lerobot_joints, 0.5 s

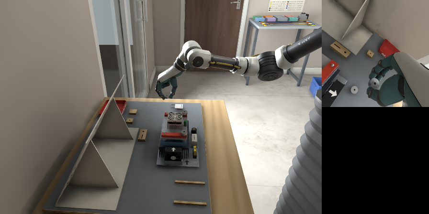R joints 18 39 86 32 -68 10, 515 -495 970, 0 0 -100, 98 -21 0, 16, tips 15 31 124, 24 61 124, 6 63 125, -10 43 56, -22 42 51. Torso joints 454. Base. Camera 703 396 1466, -15 -84 -52, -98 19 -2
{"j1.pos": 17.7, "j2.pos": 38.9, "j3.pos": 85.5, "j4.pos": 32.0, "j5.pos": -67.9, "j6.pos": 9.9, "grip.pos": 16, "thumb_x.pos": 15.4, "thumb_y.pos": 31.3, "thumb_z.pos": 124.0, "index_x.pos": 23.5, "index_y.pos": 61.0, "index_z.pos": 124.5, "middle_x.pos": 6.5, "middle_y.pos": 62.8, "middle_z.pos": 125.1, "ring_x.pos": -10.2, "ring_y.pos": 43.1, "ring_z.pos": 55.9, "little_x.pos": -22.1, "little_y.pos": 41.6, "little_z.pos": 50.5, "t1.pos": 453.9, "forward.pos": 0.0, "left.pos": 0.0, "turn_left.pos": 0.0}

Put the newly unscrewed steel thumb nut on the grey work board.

{"j1.pos": 19.1, "j2.pos": 35.1, "j3.pos": 65.5, "j4.pos": 30.6, "j5.pos": -51.6, "j6.pos": 3.5, "grip.pos": 0, "thumb_x.pos": 15.4, "thumb_y.pos": 43.4, "thumb_z.pos": 121.1, "index_x.pos": 22.5, "index_y.pos": 56.0, "index_z.pos": 123.5, "middle_x.pos": 5.5, "middle_y.pos": 54.8, "middle_z.pos": 122.1, "ring_x.pos": -10.6, "ring_y.pos": 42.5, "ring_z.pos": 55.6, "little_x.pos": -21.7, "little_y.pos": 41.6, "little_z.pos": 50.4, "t1.pos": 453.9, "forward.pos": 0.1, "left.pos": 0.0, "turn_left.pos": 0.0}
